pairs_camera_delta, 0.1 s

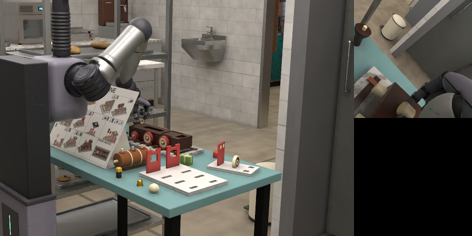R -150 9 2280, -4 97 24, 77 -12 63, 8, tips 13 25 104, 13 53 105, 5 37 55, -8 35 49. Base. Camera 615, 2 -97 -22

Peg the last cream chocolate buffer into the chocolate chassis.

position x=-26 y=-15 z=+6 rotation rx=-0.1 ry=-1.9 rz=-0.9 grip=-8 thumb thumb_x=+0 thumb_y=+5 thumb_z=-1 index index_x=+1 index_y=-6 index_z=-2 middle middle_x=+0 middle_y=+0 middle_z=+1 ring ring_x=+0 ring_y=+0 ring_z=+0 | base forward=+0 left=+0 turn_left=+0.0
